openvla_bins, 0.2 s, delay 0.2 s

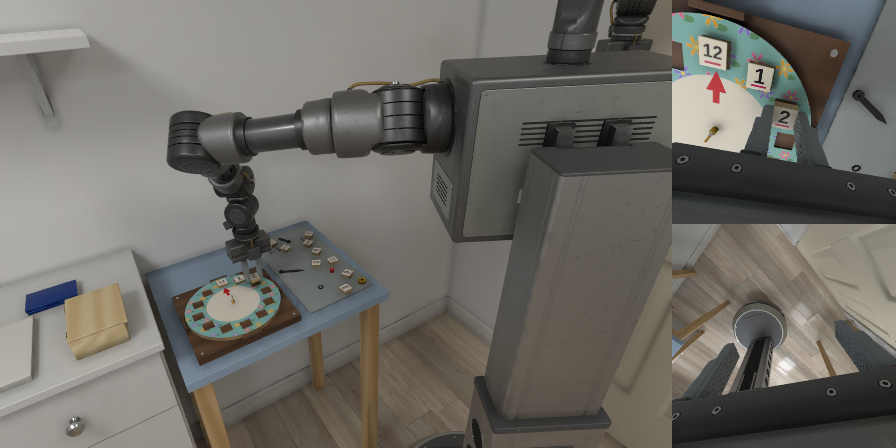R 711 -346 1068, 4 86 50, 100 -5 0, 110. L -231 142 1158, 4 86 51, 85 -30 44, 25. Camera 755, -4 -86 -50

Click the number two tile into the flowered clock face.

128 128 128 128 128 128 255 129 130 129 128 130 129 0
